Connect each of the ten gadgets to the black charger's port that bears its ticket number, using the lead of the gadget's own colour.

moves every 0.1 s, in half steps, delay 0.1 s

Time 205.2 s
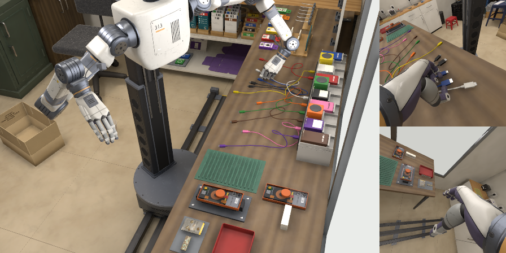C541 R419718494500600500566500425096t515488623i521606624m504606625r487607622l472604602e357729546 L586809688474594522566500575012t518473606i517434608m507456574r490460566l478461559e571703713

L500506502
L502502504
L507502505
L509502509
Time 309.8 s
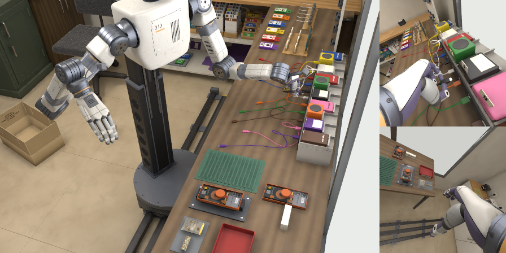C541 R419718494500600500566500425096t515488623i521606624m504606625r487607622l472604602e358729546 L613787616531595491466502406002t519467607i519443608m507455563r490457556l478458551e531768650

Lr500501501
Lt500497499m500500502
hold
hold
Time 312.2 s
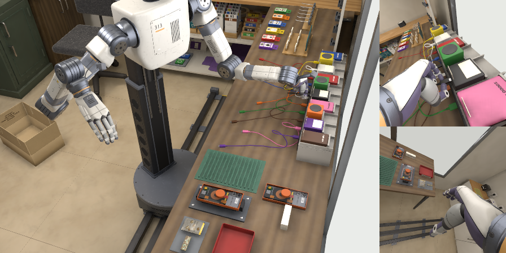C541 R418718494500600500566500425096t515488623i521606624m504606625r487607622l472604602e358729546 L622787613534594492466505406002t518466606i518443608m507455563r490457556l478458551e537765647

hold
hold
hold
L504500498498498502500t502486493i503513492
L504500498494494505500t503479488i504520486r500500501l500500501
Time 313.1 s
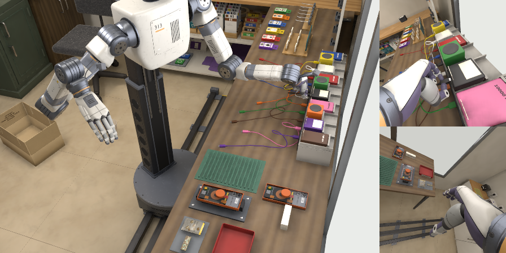C541 R418718494500600500566500425096t515488623i521606624m504606625r487607622l472604602e358729546 L622787613530595490470500405002t519466607i518443608m507455563r490457557l478458552e537764644

L508500497498496502500
L510500497496498502500
L512500497
L512500495494498501500
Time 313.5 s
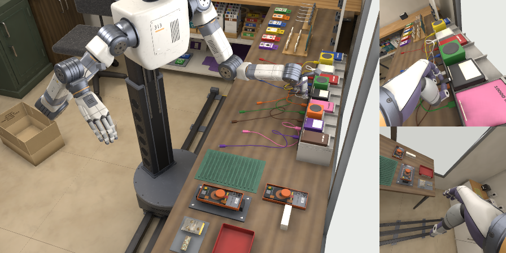C541 R418718494500600500566500425096t515488623i521606624m504606625r487607622l472604602e358729546 L622787613529595489472497404002t519466607i518443608m507455563r490457556l478458551e538763643

L514502495494498501500
L516502494494498503500
L518502494494498503500
L517500492494496501500
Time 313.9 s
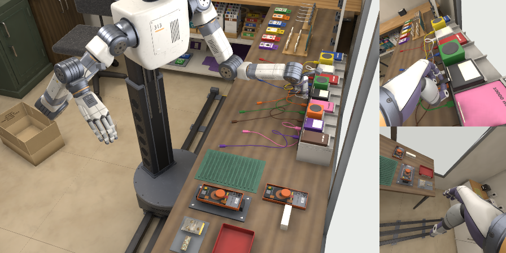C541 R418718494500600500566500425096t515488623i521606624m504606625r487607622l472604602e358729546 L623787612528595486474494404002t517466607i518443608m507455563r490457556l478458551e538763642

L515498493
L515498493498498500500
hold
hold
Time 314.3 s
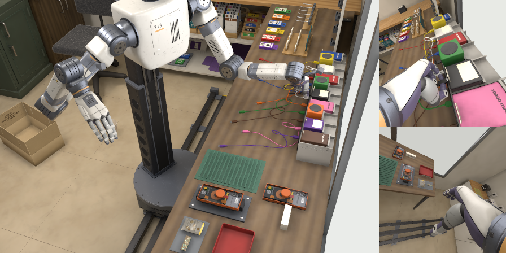C541 R418718494500600500566500425096t515488623i521606624m504606625r487607622l472604602e358729546 L624788612528595485476492403001t517465607i518443608m507455563r490457556l478458551e539762641

Lt504477484
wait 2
L512498495502500498500
L512498495504502498500
L511498493506502497500
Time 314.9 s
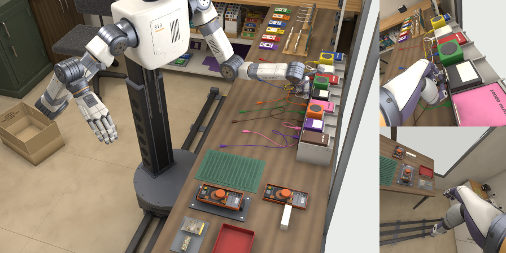C541 R418718494500600500566500425096t515488623i521606624m504606625r487607622l472604602e358729546 L624788612528595486476492403001t515465606i518442608m507455563r490457556l478458551e539762641

hold
L513498493506500497500
L515498493
L515498493498500500500
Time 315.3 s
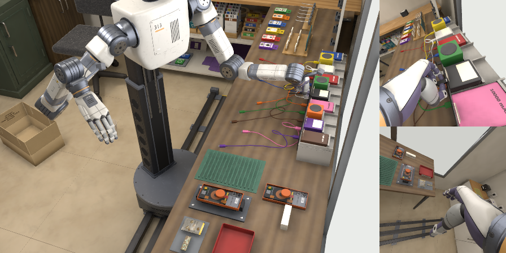C541 R418718494500600500566500425096t515488623i521606624m504606625r487607622l472604602e358729546 L624787612529595489475497403001t515465606i518442608m507455563r490457556l478458551e540761641

L517498492490502501500
L517498492494502501500
L517498492502500500500
hold
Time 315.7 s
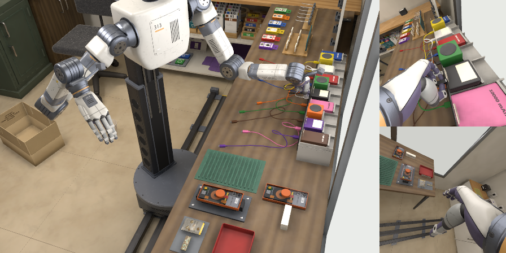C541 R418718494500600500566500425096t515488623i521606624m504606625r487607622l472604602e358729546 L625787612529595487475494403001t513464606i518442609m507455563r490457556l478458551e540761641

hold
hold
L511498491500498498500
L511498489500494498500
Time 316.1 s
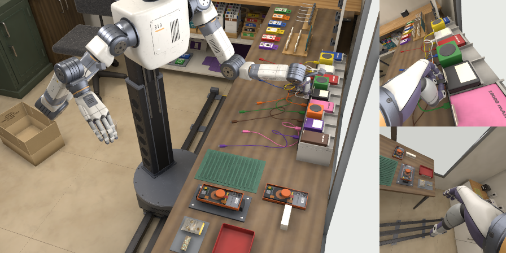C541 R418718494500600500566500425096t515488623i521606624m504606625r487607622l472604602e358729546 L625787612529595489476496403000t512463605i518442609m507455563r490457556l478458551e541761640

L511498487500492498500
L511498487500494500500
L513498487502498498500
L513498487504500498500
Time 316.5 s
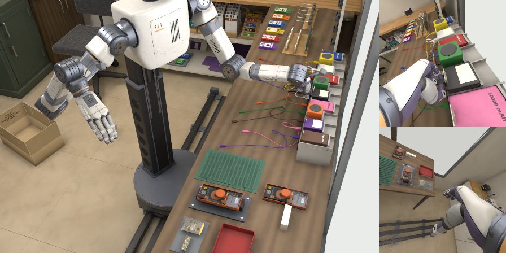C541 R418718495500600500566500425096t515488623i521606624m504606625r487607622l472604602e358729546 L625788611530595491480497402000t512463605i518442609m507455563r490457556l478458551e541760639

L515498487498500500500
L515496489490502503500
L515496489494502501500
L513498489502502498500
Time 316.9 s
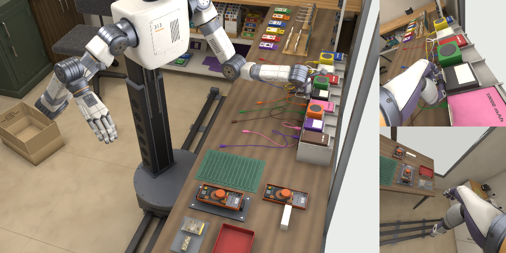C541 R418718494500600500566500425096t515488623i521606624m504606625r487607622l472604602e358729546 L626788611529595490481495402000t512463605i518442609m507455563r490457556l478458551e542759638

hold
hold
hold
L503498494t506484491i504519488
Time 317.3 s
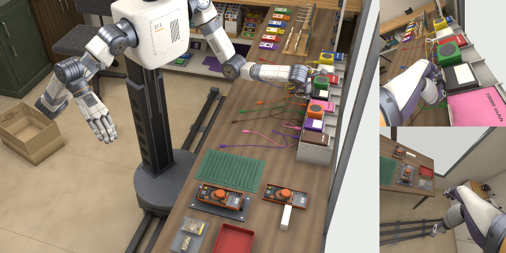C541 R418718495500600500566499425096t515488623i521606624m504606625r487607622l472604602e358729546 L626788611530595490481496402000t512463605i518442608m507455563r490457556l478458551e542759638

L498496496t502494498i501507497
L496498496t500501500i500499500
Lt500503500i500497500
Lt500505500i499495500
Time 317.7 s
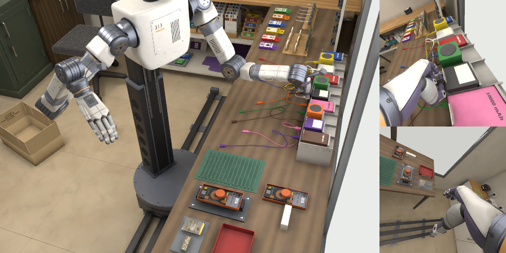C541 R419718494500600500566500425096t515488623i521606624m504606625r487607622l472604602e358729546 L625787611530595490480496402001t512464606i518441609m507455563r490457556l478458551e541760639

L500496498t502509502i499493499m500501505r500500503l501501504
L496488500t504506501m500502507r500501504l501501503
L492480503t504503500i500498499m500502508r500502507l501502506e503502508
L485476507500508500500t503500500m500500506r500501504l500501503
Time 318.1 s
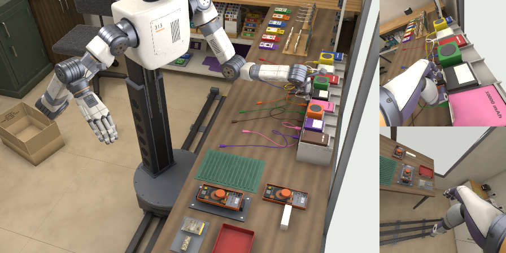C541 R419718494500600500566500425096t515488623i521606624m504606625r487607622l472604602e358729546 L625786610530595490480496402012t514472607i517434608m507456567r490458558l478459553e541760638

L479476514500518500500r500499503
L470476523500534500500m500499502r500500502l500500502
L465476533500548500500t501500500r500500502
L460478548500566500500
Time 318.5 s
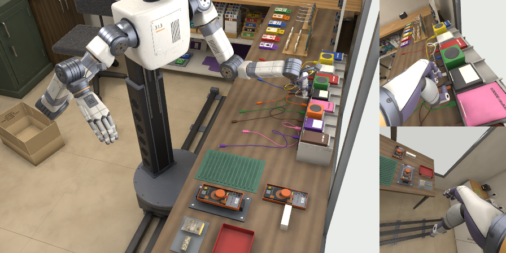C541 R419718494500600500566500425096t515488623i521606624m504606625r487607622l472604602e358729546 L621781613529595486468496405011t517472607i517434608m507457573r490458563l478461557e538763645

L457482558500578500500m500500501r500500502l501500502e461528638
L458488562500586498500r500501501e461514656
L462492562500588498500r500501501e461498658
L464498564500588498500e461482658
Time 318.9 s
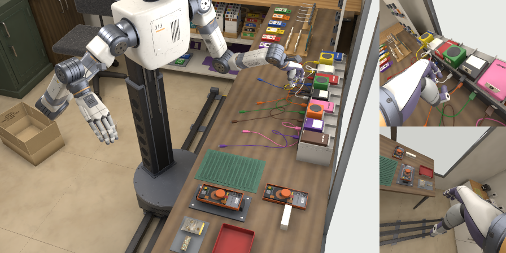C541 R419718494500600500566500425096t515488623i521606624m504606625r487607622l472604602e358729546 L612777623518595474425496434011t517472606i517434608m507456574r490459565l479461559e530769671

L468502561500588500500e464464654
L468506561498588500500e470446650
L472508561498588500500e477432639
L472512561498588500500e488422624
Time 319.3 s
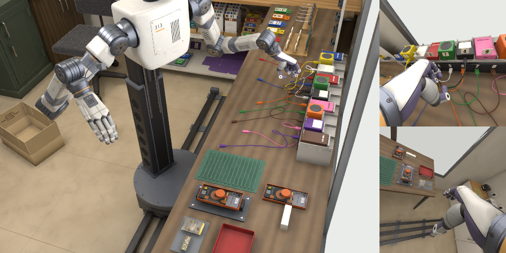C541 R419718494500600500566500425096t515488623i521606624m504606625r487607622l472604602e358729546 L604778636500595468400497492011t517472606i517434608m507456574r490460566l479461560e523762703

L474514561498588500500e498418605
L476516561496588500500e510424579
L480518560496588500500e521436554
L479522558496588500500e531452531
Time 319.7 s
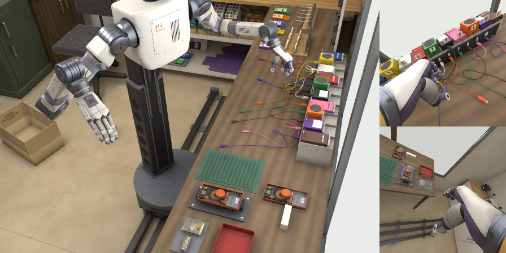C541 R419718494500600500566500425096t515488623i521606624m504606625r487607622l472604602e358729546 L597780648481595474415498553011t517472606i517434608m507456574r490460566l479461560e522746725

L477524556498588500500e539466512
L477526554498588500500
L477528550498588500500
L477532548498588502500
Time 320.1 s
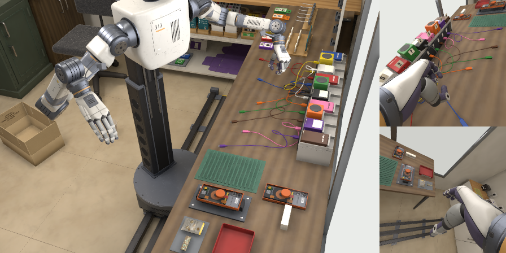C541 R419718494500600500566500425096t515488623i521606624m504606625r487607622l472604602e358729546 L592785661469594489462499593011t517472606i517434608m507456574r490460566l479461560e530738729

L478536548498588502500
L480540546500588500500
L480544542500584500500
L485544534500572500500
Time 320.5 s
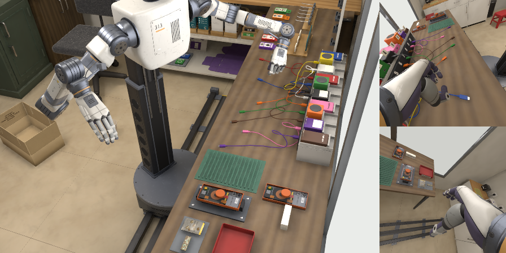C541 R419718494500600500566500425096t515488623i521606624m504606625r487607622l472604602e358729546 L588792671467594508524500597011t517472606i517434608m507456574r490460566l479461560e542734726

L488542523500558502500
L493536513500540500500
L496528504500526500500
hold
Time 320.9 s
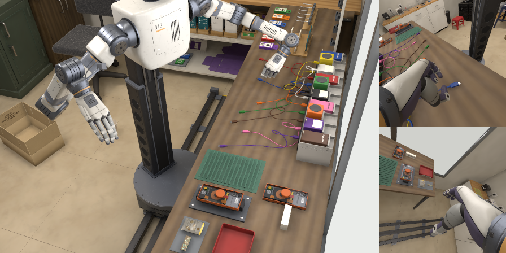C541 R419718494500600500566500425096t515488623i521606624m504606625r487607622l472604602e358729546 L585801677473594521562500578011t517472606i517434608m507456574r490460566l479461560e549733721

L500504500500504500500
hold
hold
hold
L489514509
